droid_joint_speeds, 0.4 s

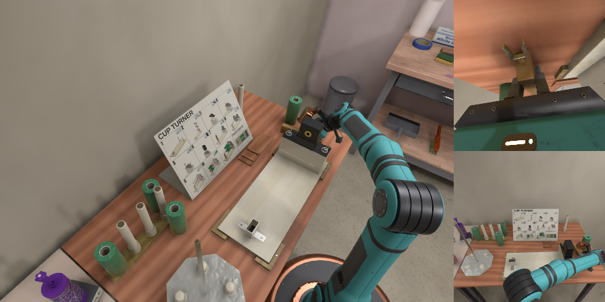R joints 79 4 110 39 60 -89, 299 -615 19, 57 -9 -82, 15 99 0, 22. Base. Camera 383 361 948, 19 -63 -76, -95 -31 2

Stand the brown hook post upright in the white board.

[0.00, -0.04, -0.09, -0.04, 0.10, 0.09, 1.00, 0.000, 0.000, 0.000]
